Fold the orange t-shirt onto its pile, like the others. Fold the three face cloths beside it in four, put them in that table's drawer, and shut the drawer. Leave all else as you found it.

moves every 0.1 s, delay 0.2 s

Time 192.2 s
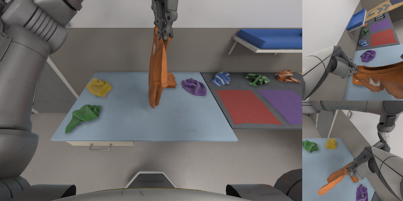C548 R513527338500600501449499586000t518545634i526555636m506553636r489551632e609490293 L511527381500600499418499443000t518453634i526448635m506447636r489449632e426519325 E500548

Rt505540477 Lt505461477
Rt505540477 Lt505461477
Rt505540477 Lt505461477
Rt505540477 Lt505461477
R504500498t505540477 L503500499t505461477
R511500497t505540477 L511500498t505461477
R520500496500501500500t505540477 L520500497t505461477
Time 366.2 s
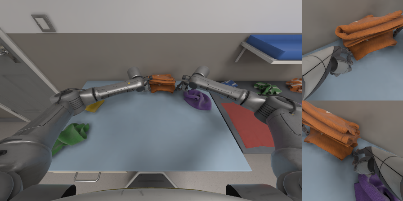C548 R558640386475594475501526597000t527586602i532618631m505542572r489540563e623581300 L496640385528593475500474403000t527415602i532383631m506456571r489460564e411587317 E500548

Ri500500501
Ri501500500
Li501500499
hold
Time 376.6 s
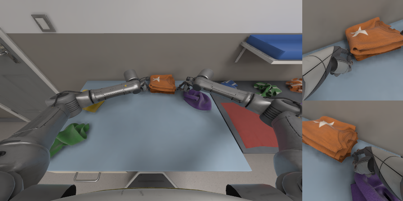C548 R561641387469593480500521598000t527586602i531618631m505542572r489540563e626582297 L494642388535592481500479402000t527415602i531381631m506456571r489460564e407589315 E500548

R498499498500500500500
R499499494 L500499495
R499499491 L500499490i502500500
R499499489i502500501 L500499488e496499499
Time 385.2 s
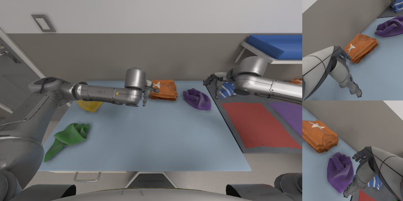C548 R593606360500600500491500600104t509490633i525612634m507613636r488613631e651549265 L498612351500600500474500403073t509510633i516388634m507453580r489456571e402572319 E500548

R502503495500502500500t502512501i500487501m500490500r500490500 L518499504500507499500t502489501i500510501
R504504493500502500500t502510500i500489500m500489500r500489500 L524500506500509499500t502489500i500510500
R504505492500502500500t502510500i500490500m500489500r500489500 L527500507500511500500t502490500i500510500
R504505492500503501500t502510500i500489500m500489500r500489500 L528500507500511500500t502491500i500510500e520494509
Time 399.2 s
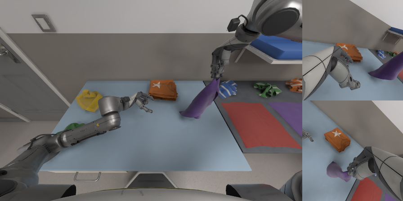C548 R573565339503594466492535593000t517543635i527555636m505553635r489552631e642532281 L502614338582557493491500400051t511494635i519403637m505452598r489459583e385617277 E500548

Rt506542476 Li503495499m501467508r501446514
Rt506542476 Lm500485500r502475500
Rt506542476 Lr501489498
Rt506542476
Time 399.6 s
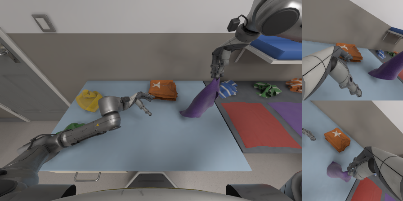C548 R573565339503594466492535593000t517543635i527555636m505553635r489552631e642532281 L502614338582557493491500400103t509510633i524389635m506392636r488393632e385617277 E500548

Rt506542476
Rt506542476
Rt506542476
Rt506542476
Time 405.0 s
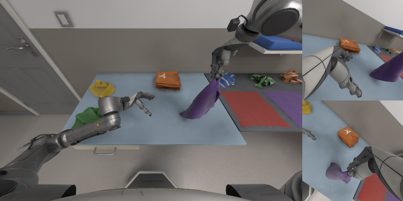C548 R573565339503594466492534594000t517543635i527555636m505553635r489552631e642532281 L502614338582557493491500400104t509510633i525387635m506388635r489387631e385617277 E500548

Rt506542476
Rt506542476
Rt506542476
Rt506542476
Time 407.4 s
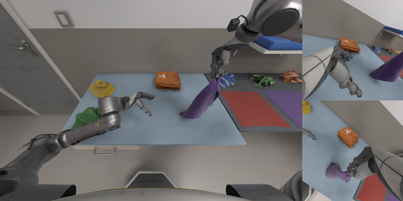C548 R573565339503594466492534594000t517543635i527555636m505553635r489552632e642532281 L502614338582557493491500400104t509510633i525387635m506388635r489387631e385617277 E500548

Rt506542476
Rt506542476
Rt506542476
Rt506542476
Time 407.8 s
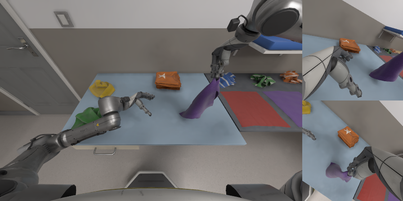C548 R573565339503594466492534594000t517543635i527555636m505553635r489552632e642532281 L502614338582557493491500400104t509510633i525387635m506388635r489387631e385617277 E500548

Rt506542476
Rt506542476
Rt506542476
Rt506542476
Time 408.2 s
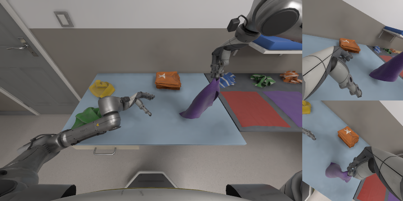C548 R573565339503594466492534594000t517543635i527555636m505553635r489552632e642532281 L502614338582557493491500400104t509510633i525387635m506388635r489387631e385617277 E500548

Rt506542476
Rt506542476
Rt506542476
Rt506542476
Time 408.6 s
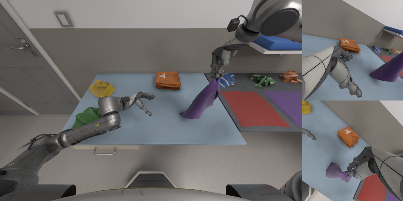C548 R573565339503594466492534594000t517543635i527555636m505553635r489552631e642532281 L502614338582557493491500400104t509510633i525387635m506388635r489387631e385617277 E500548

Rt506542476
Rt506542476
Rt506542476
Rt506542476
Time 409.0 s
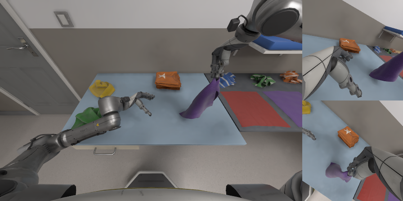C548 R573565339503594466492534594000t517543635i527555636m505553635r489552631e642532281 L502614338582557493491500400104t509510633i525387635m506388635r489387631e385617277 E500548

Rt506542476
Rt506542476
Rt506542476
Rt506542476
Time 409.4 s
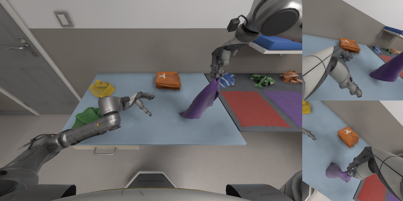C548 R573565339503594466492534594000t517543635i527555636m505553635r489552632e642532281 L502614338582557493491500400104t509510633i525387635m506388635r489387631e385617277 E500548

Rt506542476
Rt506542476
Rt506542476
Rt506542476
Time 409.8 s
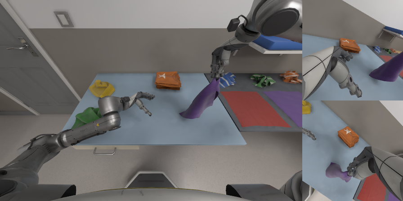C548 R573565339503594466492534594000t517543635i527555636m505553635r489552632e642532281 L502614338582557493491500400104t509510633i525387635m506388635r489387631e385617277 E500548

Rt506542476
Rt506542476
Rt506542476
Rt506542476
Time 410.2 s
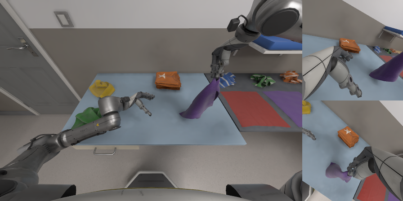C548 R573565339503594466492534594000t517543635i527555636m505553635r489552631e642532281 L502614338582557493491500400104t509510633i525387635m506388635r489387631e385617277 E500548

Rt506542476
Rt506542476
Rt506542476
Rt506542476
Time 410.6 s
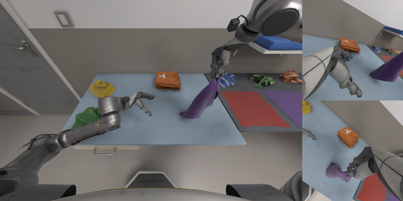C548 R573565339503594466492534594000t517543635i527555636m505553635r489552631e642532281 L502614338582557493491500400104t509510633i525387635m506388635r489387631e385617277 E500548

Rt506542476
Rt506542476
Rt506542476
Rt506542476
Rt506542476
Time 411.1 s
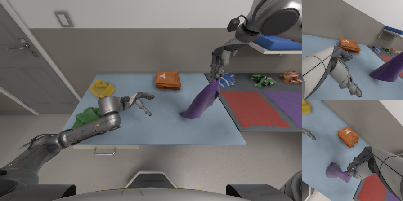C548 R573565339503594466492534594000t517543635i527555636m505553635r489552632e642532281 L502614338582557493491500400104t509510633i525387635m506388635r489387631e385617277 E500548

Rt506542476
Rt506542476
R499498499t506542476 L499498499
R499493499t506542476e499495502 L499493499e500493501
R499484499t506542476e499486502 L500484499e500485501
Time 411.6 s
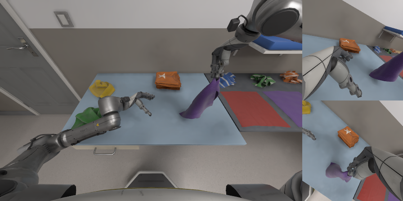C548 R573565339503594466492534594000t517543635i527555636m505553635r489552631e642532281 L502614338582557493491500400104t509510633i525387635m506388635r489387631e385617277 E500548

R500476499t506542476e499480502 L500477499e501478502
R500473498t506542476e499478502 L500474499e500476503
R499474498t506542476e499478502 L499474499e500477503
R499478499t506542476e499480502 L499478499e500479501
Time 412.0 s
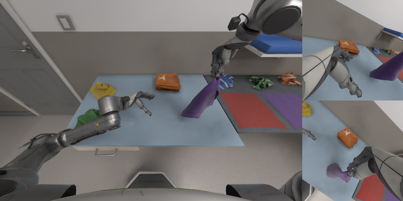C548 R573564339503594466492534594000t517543635i527555636m505553635r489552631e642533281 L502613338582557493491500400104t509510633i525387635m506388635r489387631e385618277 E500548

R500485499t506542476e500483502 L499485499e501482497
R500493499t506542476e500491501 Le501490497
Rt506542476
Rt506542476 L500500499
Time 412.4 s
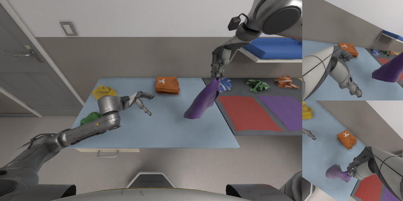C548 R573565339503594466492534594000t517543635i527555636m505553635r489552631e642533281 L502614338582557493491500400104t509510633i525387635m506388635r489387631e385617277 E500548

Rt506542476
Rt506542476
Rt506542476
Rt506542476
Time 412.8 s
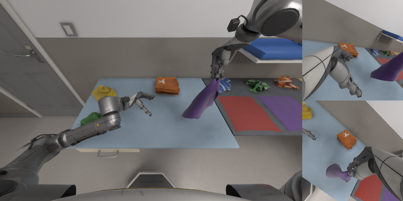C548 R573565339503594466492534594000t517543635i527555636m505553635r489552631e642532280 L502614338582557493491500400104t509510633i525387635m506388635r489387631e385617277 E500548

Rt506542476
Rt506542476
Rt506542476
Rt506542476
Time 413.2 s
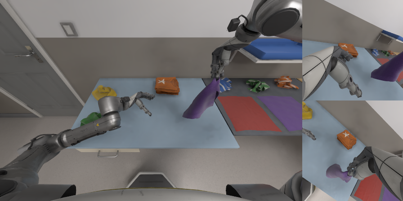C548 R573565339503594466492534594000t517543635i527555636m505553635r489552631e642532280 L502614338582557493491500400104t509510633i525387635m506388635r489387631e385617277 E500548

Rt506542476
Rt506542476 Lt500497501i500503501m500501500r500502500
R497499501500502500500t506542476 L498499500500498499500t501493501i500506501m500504500r500505500
R495500504500505500500t506542476 L496499502500495498500t502490501i500509501m500508500r500508500
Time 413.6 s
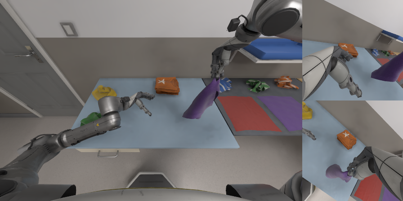C548 R573565339503594466492534594000t517543635i527555636m505553635r489552631e643532280 L502614338582557493491500400104t509510633i525388635m506388635r489387631e385617277 E500548

R492500508500509500500t506542476 L493499503501492496500t502489500i500510500m500510500r500510500
R489501511499512500500t506542476 L491499504501490495500t502490500i500510499m500511500r500511500
R487501512499513500500t506542476 L490498505501488494500t502490500i500510499m500511500r500511500
R486501513499514500500t506542477 L490498506501487494500t502490500i500510500m500511500r500511500
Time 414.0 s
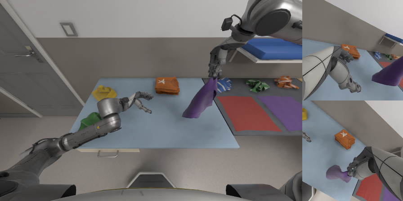C548 R570565343499594465503535594000t517543635i527555636m505553635r489552631e640533285 L500613340585553502501501400081t511497634i525401636m506398635r489398631e387622271 E500548

R485501513500514500500t506542477 L491498505501487494500t502489500i500510500m500511500r500511500
R484501512500514500500t506542477 L492498504501488494500t501496500i500506500m500511500r500510500
R484501512500513500500t506541476 L492498504501488494500t501497500i500505500m500505500r500505500
R483501513499513500500t506541476e483496519 L492498503501488494500t500497500i500504500m500504500r500504500
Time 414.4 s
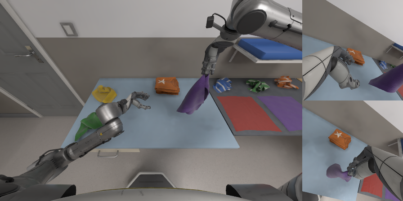C548 R563566349492593465522536591000t517544635i527556636m505553635r489552631e634533294 L496612343587546518520501402057t513485634i525413635m506412635r489412631e394632262 E500548

R482501513499514500500t506541476e482489517 L493497502501487494500
R481500512500514500500t506541477e482489516 L493497502501487495500t500495500i500503500m500503500
R481500512501513500500t506541477e482493516 L493497502501488497500t500501500i500501500m501500500r499500500
R480500513501513500500t506541477e479491517 L494496502501488499500t500500501i500499500
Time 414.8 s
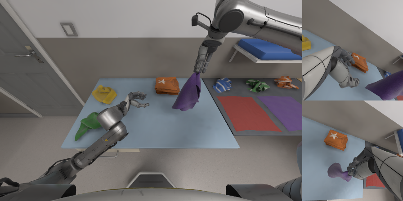C548 R557567354485593465538538585000t518544634i527556636m505553635r489552632e629531300 L493611345586539533535500406051t513483634i525416635m506416635r489416631e402638255 E500548

R477500514500514500500t506541477e477488517 L493496502500487500500t500501500i500499500m500499500
R475500515500514500500t506541477e475483516 L493495502500487500500t500499500e524508498
R475500514501514500500t506540477e474486516 L493495502500487500500e523507499
R474500514501514500500t506540477e473492517 L494495502500488500500e524507499
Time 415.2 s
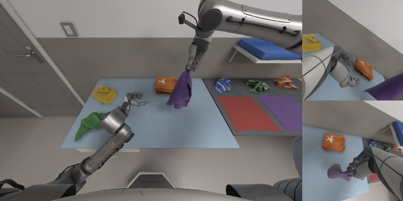C548 R546568361478593469555538574000t518545634i527556636m505553635r489552631e617525308 L489610347578538550554500416050t513482634i525416635m506416635r488415631e415644250 E500548

R474500513501513500500t505540477e472496517 L495495501500488500500e525507499
R473500513500513500500t505540477e470489514 L495496501500487500500e526506500
R474499511500514500500t505540477e470487512 L496496500500487500500e520503504
R474498510501514500500t505539477e471492513 L498495500500488500500e512500510
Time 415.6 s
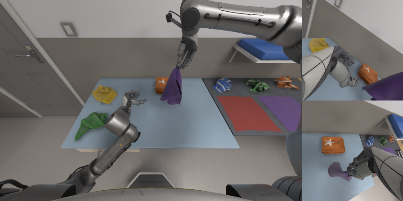C548 R537568367473593474568537564000t518546634i527555636m505553635r489552631e609522313 L487608349569538561566500425050t513482634i525416635m506416635r488415631e423646249 E500548

R475499509501514500500t505539477e472498513 L500496499500488500500e507497516
R475500509501514500500t505539477e471495510 L501496499501488500500e506497519
R476500507501513500500t505539478e471488507 L503497498500488500500e507496520
R477499506501513500500t505539478e471489506 L504496498500488500500e509495522
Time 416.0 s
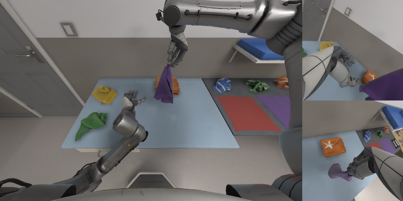C548 R526568372468593480579537548000t518546634i527555636m505553635r489552631e597518318 L486607349557538573579500439050t513482634i525416635m506416635r488415631e429647252 E500548

R478499506500514500500t505539478e472495507 L506496498500488500500e515496518
R478500506500514500500t505539478 L507497498500489500500
R477500505500514500500t505539478e470497506 L509497498500489500500
R477499504501513500500t505539478e469491503 L510497498500488500500
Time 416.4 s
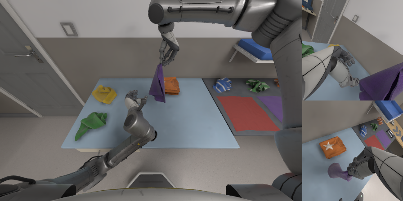C548 R516569376465593487587537531000t518547634i527555636m505553635r489552632e585514321 L487606349543537582589500454050t513482634i525416635m506416635r488415631e433645260 E500548

R477499503501513500500t505538477e469491502 L511497497500488500500
R478498502501514500500t505539477e469493502 L512497497500488500500
R482499502500512500500t505538477e473494500 L511498497500490500500e523495509
R486499501500509500500t505538477e478494499 L509498498500493500500e514495512
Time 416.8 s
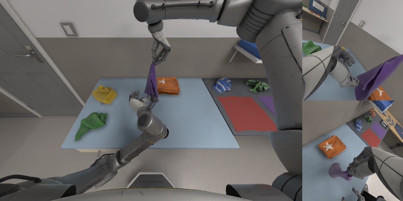C548 R506569378464593494592537514000t518547634i527555636m505553635r489552632e572511322 L491605348528537589595500470050t513482634i525416635m506416635r488415631e446645262 E500548

R492499500500505501500t505538477e487496499 L505499498500496500500e506496509
R496499499t505538477
Rt505538477
Rt505538477
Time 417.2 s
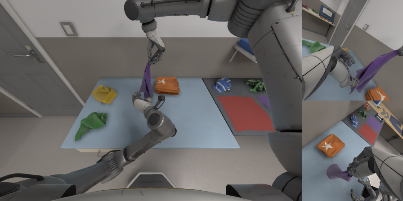C548 R501569379463593498593538503000t518547634i527555636m505553635r489552631e564508322 L493604348519537591598500479050t513482634i525416635m506416635r488415631e453643266 E500548

Rt505538477
Rt505538477
Rt505538477
Rt505538477
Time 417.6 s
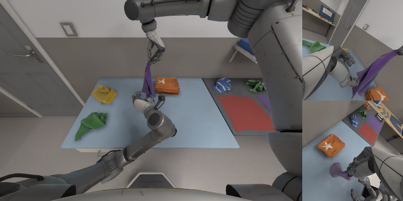C548 R501569379462593498593538503000t518547634i527555636m505553635r489552631e564508322 L493604348519537591598500479050t513482634i525416635m506416635r488415631e453643266 E500548

Rt505538477
Rt505538477
Rt505538477
Rt505538477
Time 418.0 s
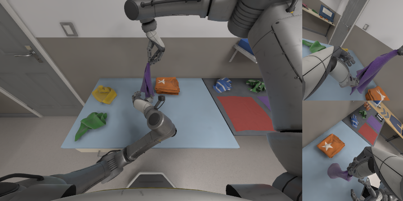C548 R501569379462593498593538503000t518547634i527555636m505553635r489552632e564508322 L493604348520537591598500479050t513482634i525416635m506416635r488415631e453643266 E500548

R500499498t505538477
R501499498t505538477
Rt505538477
Rt505538477
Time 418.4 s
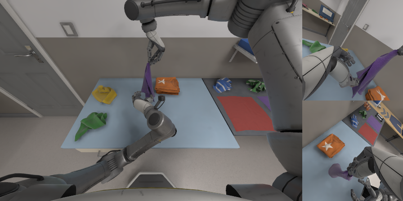C548 R501569379462593498593538503000t518547634i527555636m505553635r489552632e564508322 L493604348520537591598500479050t513482634i525416635m506416635r488415631e453643266 E500548

Rt505538477
Rt505538477
Rt505538477
Rt505538477
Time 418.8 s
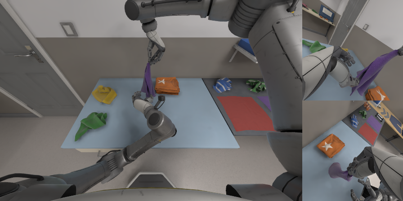C548 R501569379462593498593538503000t518547634i527555636m505553635r489552631e564508322 L493604348520537591598500479050t513482634i525416635m506416635r488415631e453643266 E500548

Rt505538477
Rt505538477
Rt505538477
Rt505538477
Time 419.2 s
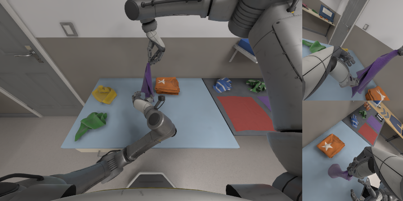C548 R501569379462593498593538503000t518547634i527555636m505553635r489552632e564508322 L493604348520537591598500479050t513482634i525416635m506416635r488415631e453643266 E500548

Rt505538477
Rt505538477
Rt505538477
Rt505538477
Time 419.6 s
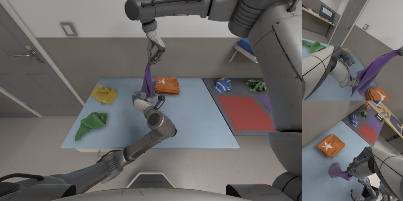C548 R501569379462593498593538503000t518547634i527555636m505553635r489552632e564508322 L493604348520537591598500479050t513482634i525416635m506416635r488415631e453643266 E500548

Rt505538477
Rt505538477
Rt505538477
Rt505538477
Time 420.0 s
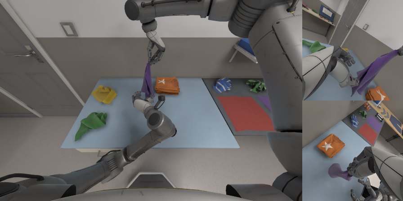C548 R501569379462593498593538503000t518547634i527555636m505553635r489552632e564508322 L493604348520537591598500479050t513482634i525416635m506416635r488415631e453643266 E500548

Rt505538477
Rt505538477
Rt505538477
Rt505538477
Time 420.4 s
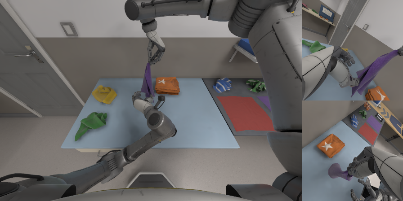C548 R501569379462593498593538503000t518547634i527555636m505553635r489552631e564508322 L493604348520537591598500479050t513482634i525416635m506416635r488415631e453643266 E500548

Rt505538477
Rt505538477
Rt505538477
Rt505538477
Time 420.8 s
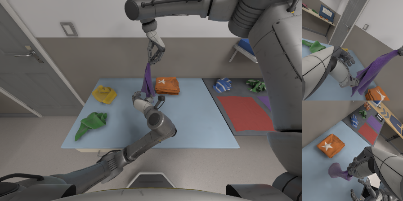C548 R501569379462593498593538503000t518547634i527555636m505553635r489552631e564508322 L493604348520537591598500479050t513482634i525416635m506416635r488415631e453643266 E500548

Rt505538477
Rt505538477
Rt505538477
Rt505538477
Rt505538477
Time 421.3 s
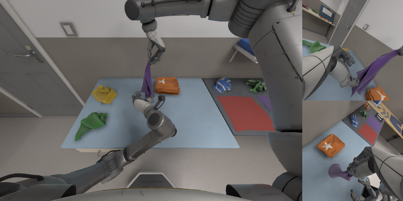C548 R501569379462593498593538503000t518547634i527555636m505553635r489552632e564508322 L493604348520537591598500479050t513482634i525416635m506416635r488415631e453643266 E500548

Rt505538477
Rt505538477
Rt505538477
Rt505538477
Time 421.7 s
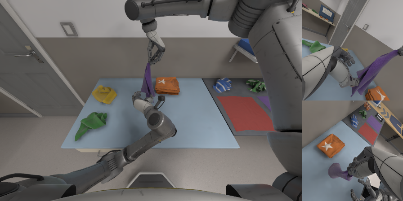C548 R501569379462593498593538503000t518547634i527555636m505553635r489552631e564508322 L493604348520537591598500479050t513482634i525416635m506416635r488415631e453643266 E500548

Rt505538477
Rt505538477
Rt505538477
Rt505538477
Rt505538477
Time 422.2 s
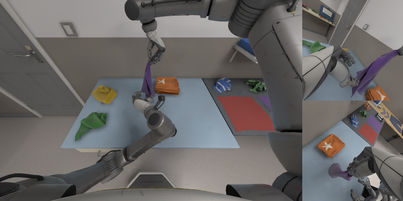C548 R501569379462593498593538503000t518547634i527555636m505553635r489552631e564508322 L493604348520537591598500479050t513482634i525416635m506416635r488415631e453643266 E500548

Rt505538477
Rt505538477
Rt505538477
Rt505538477
Rt505538477
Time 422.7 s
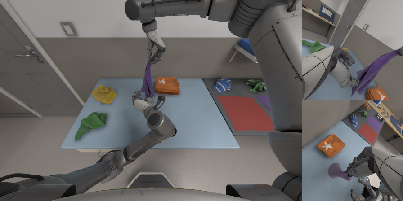C548 R501569379462593498593538503000t518547634i527555636m505553635r489552631e564508322 L493604348520537591598500479050t513482634i525416635m506416635r488415631e453643266 E500548

Rt505538477
Rt505538477 L500499500t500498500i500502500m500502500r500502500
Rt505538477 L502500501500498500500t501495500i500505500m500505500r500505500e501497506
Rt505538477 L503502503500496500500e502495511
Rt505538477 L505504505500494500500t501495500i500505500m500505500r500505500e505494513
